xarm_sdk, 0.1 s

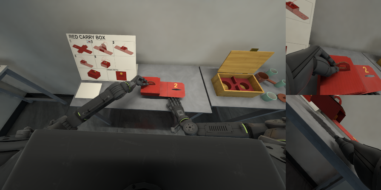R 338 -187 748, 36 8 -93, 91 21 37, 25, tips 47 87 63, 23 120 81, 4 129 86, -15 121 82, -33 103 71. L 459 -8 890, 8 -86 -51, -100 -9 1, 0, tips 13 -35 104, 14 -45 105, 5 -37 53, -8 -36 47, -18 -35 43. Base. Camera 117 2 1376, 47 2 -88, 4 -100 0
right.set_servo_cartesian([337.9, -187.1, 748.1, 158.2, 0.0, 102.8])
right.set_gripper_position(263)
right.move_thumb(47.1, 87.1, 62.6)
right.move_index(22.8, 120.2, 81.1)
right.move_middle(3.7, 129.0, 85.7)
right.move_ring(-14.5, 121.4, 81.9)
right.move_little(-33.4, 103.3, 71.4)
left.set_servo_cartesian([458.7, -7.7, 890.1, 179.0, -59.6, -83.9])
left.set_gripper_position(0)
left.move_thumb(13.0, -34.8, 103.9)
left.move_index(13.7, -45.2, 105.2)
left.move_middle(5.3, -37.4, 53.3)
left.move_ring(-8.3, -35.6, 47.3)
left.move_little(-18.4, -34.7, 42.9)
base.move(0.0, 0.0, 0.0)

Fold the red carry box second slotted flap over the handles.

right.set_servo_cartesian([360.3, -192.4, 748.9, 158.1, 0.0, 102.7])
right.set_gripper_position(258)
right.move_thumb(46.5, 87.3, 62.7)
right.move_index(22.6, 120.1, 81.6)
right.move_middle(3.6, 129.2, 85.5)
right.move_ring(-14.8, 120.7, 82.3)
right.move_little(-33.3, 103.3, 71.4)
left.set_servo_cartesian([458.7, -7.6, 890.3, 179.1, -59.7, -83.9])
left.move_thumb(14.9, -49.3, 97.9)
left.move_index(16.0, -31.1, 99.2)
left.move_middle(5.6, -36.9, 53.3)
left.move_ring(-8.3, -36.0, 46.8)
left.move_little(-18.1, -34.7, 42.9)
base.move(-0.1, 0.0, 0.0)
